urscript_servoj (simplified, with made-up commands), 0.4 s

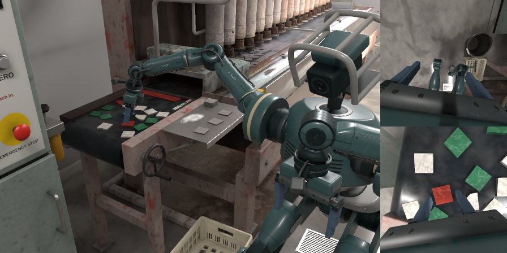R joints 17 124 -49 71 -52 63 6, 255 -749 836, 16 -20 -97, -75 -66 1, 57. L joints 129 36 -100 102 -57 97 -115, 395 132 930, 0 0 -100, 0 -100 0, 110. Torso joints 153. Base. Camera 955 395 1433, -61 -66 -44, -73 68 -2
right: servoj([0.2996, 2.1674, -0.8539, 1.2446, -0.9045, 1.0984, 0.1116])
right: rq_move(124)
left: servoj([2.2505, 0.6268, -1.7411, 1.7802, -0.9881, 1.6915, -1.9996])
left: rq_move(0)
set_torso([0.153])
set_base([0.000, 0.000, 0.0000])

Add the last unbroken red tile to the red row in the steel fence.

right: servoj([0.2960, 2.1551, -0.8419, 1.2293, -0.9029, 1.1102, 0.0944])
